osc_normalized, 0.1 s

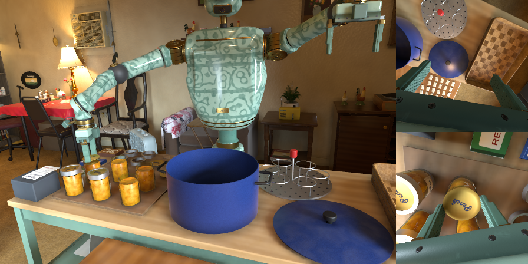R 521 -480 899, 0 0 -100, -96 -27 0, 64. L 522 435 1263, 0 0 -100, 0 100 0, 110. Base. Camera 1428 199 1282, -93 -24 -28, -23 97 -5

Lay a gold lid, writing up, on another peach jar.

[0.000, 0.000, 0.000, 0.000, 0.000, 0.000, -0.45, 0.000, 0.000, 0.000, 0.000, 0.000, 0.000, -1.00, 0.000, 0.000, 0.000]
